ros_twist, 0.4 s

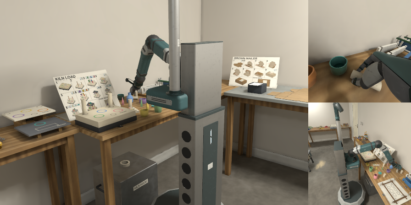R 749 -173 821, 38 32 -87, 64 -77 0, 11, tips 15 28 124, 15 64 126, 6 43 69. Base. Camera -928 1136 1326, 70 -66 -25, -69 -72 -3

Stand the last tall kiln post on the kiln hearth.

twist: {linear: {x: -0.033, y: -0.027, z: 0.112}, angular: {x: 0.01, y: 0.00, z: -0.06}}
gripper: {position: 0.000}
thumb: {thumb_x: 0.000, thumb_y: 0.000, thumb_z: 0.000}
index: {index_x: 0.000, index_y: 0.000, index_z: 0.000}
middle: {middle_x: 0.000, middle_y: 0.003, middle_z: -0.003}
cmd_vel: {linear: {x: 0.000, y: 0.000}, angular: {z: 0.000}}
